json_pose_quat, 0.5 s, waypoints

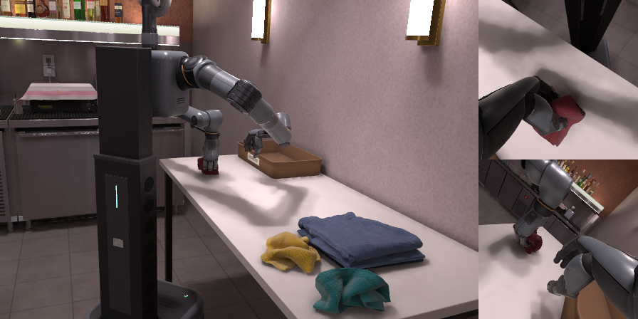R 299 -349 937, 16 27 -95, 50 81 31, 38, tips 17 20 124, 26 74 125, 6 74 125, -15 74 121. L 289 -137 853, 55 34 -77, 65 40 64, 23, tips 17 -27 124, 25 -66 125, 6 -66 125, -14 -60 121. Base. Camera -1388 -1015 1367, 89 38 -25, 40 -91 4
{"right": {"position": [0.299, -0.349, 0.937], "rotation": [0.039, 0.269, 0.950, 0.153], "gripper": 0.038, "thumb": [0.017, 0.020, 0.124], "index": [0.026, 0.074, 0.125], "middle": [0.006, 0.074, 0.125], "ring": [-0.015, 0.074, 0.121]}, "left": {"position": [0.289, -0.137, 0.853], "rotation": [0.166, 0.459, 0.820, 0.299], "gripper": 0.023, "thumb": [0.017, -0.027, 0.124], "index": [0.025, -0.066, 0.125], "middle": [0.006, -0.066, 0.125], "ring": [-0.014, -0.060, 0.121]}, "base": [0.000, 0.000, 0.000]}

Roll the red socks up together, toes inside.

{"left": {"position": [0.273, -0.147, 0.845], "rotation": [0.126, 0.472, 0.842, 0.229], "gripper": 0.008, "thumb": [0.017, -0.031, 0.123], "index": [0.025, -0.064, 0.125], "middle": [0.006, -0.065, 0.124]}}
